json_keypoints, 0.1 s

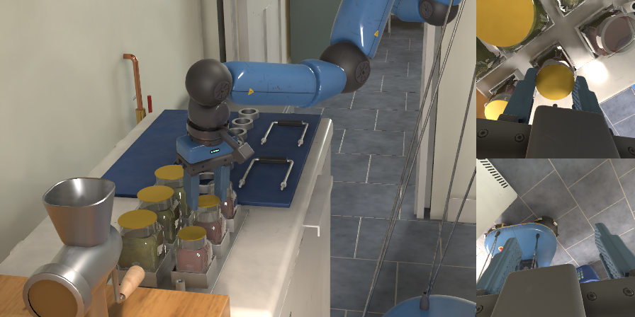R 506 -351 86, 0 0 -100, 0 -100 0, 94. L 217 668 111, 16 -6 -99, -34 -94 0, 47. Base. Camera -558 1522 677, 58 -71 -40, -79 -62 -5
{"right": {"points": [506.4, -351.3, 205.5, 506.3, -294.4, 85.5, 506.3, -408.4, 85.5]}, "left": {"points": [197.9, 675.5, 229.4, 205.5, 636.5, 111.3, 228.3, 699.5, 111.1]}, "base": [0.0, 0.0, 0.000]}

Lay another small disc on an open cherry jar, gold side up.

{"right": {"points": [506.5, -351.6, 205.3, 506.5, -294.6, 85.3, 506.5, -408.6, 85.4]}, "left": {"points": [197.7, 675.1, 222.3, 206.2, 638.7, 104.1, 227.3, 697.1, 103.9]}, "base": [-0.1, 0.1, 0.000]}
